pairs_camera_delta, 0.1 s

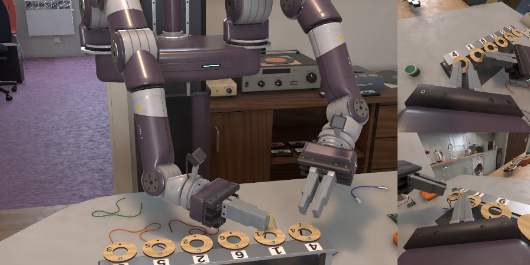R 109 153 823, 82 26 -51, -57 28 -77, 0. L 197 131 831, -44 76 -47, -85 -18 50, 14. Base. Camera 1303, 0 -94 -35

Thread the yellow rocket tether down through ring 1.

R: position x=+0 y=-1 z=+0 | L: position x=+0 y=+0 z=+0 | base forward=+0 left=+0 turn_left=+0.0
